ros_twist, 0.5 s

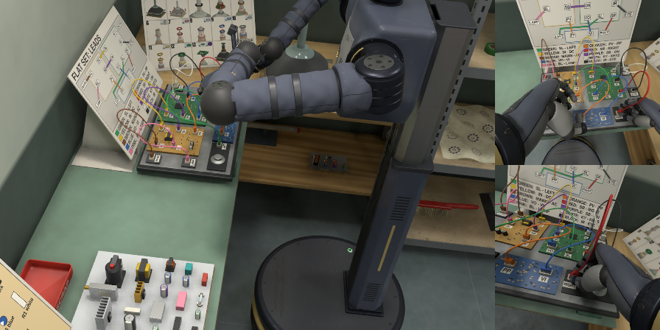R 424 -279 826, 13 38 -92, 98 -16 7, 0, tips 15 36 125, 16 58 126, 6 44 74, -10 40 66, -21 39 60. L 434 -123 956, -15 -52 -84, -93 -21 29, 14, tips 17 -26 106, 17 -67 108, 7 -43 74, -10 -40 66, -22 -39 60. Base. Camera 308 1279 1899, 1 -76 -65, -99 -8 7

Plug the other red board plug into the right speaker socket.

right_twist: {linear: {x: 0.001, y: -0.004, z: 0.005}, angular: {x: 0.00, y: 0.00, z: 0.00}}
right_gripper: {position: 0.000}
right_thumb: {thumb_x: 0.000, thumb_y: 0.000, thumb_z: 0.000}
right_index: {index_x: 0.000, index_y: 0.000, index_z: 0.000}
right_middle: {middle_x: 0.000, middle_y: 0.000, middle_z: 0.000}
right_ring: {ring_x: 0.000, ring_y: 0.000, ring_z: 0.000}
right_little: {little_x: 0.000, little_y: 0.000, little_z: 0.000}
left_twist: {linear: {x: 0.000, y: 0.000, z: 0.000}, angular: {x: 0.00, y: 0.00, z: 0.00}}
left_gripper: {position: 0.014}
left_thumb: {thumb_x: 0.000, thumb_y: 0.000, thumb_z: 0.000}
left_index: {index_x: 0.000, index_y: 0.000, index_z: 0.000}
left_middle: {middle_x: 0.000, middle_y: 0.000, middle_z: 0.000}
left_ring: {ring_x: 0.000, ring_y: 0.000, ring_z: 0.000}
left_little: {little_x: 0.000, little_y: 0.000, little_z: 0.000}
cmd_vel: {linear: {x: 0.000, y: 0.000}, angular: {z: 0.000}}
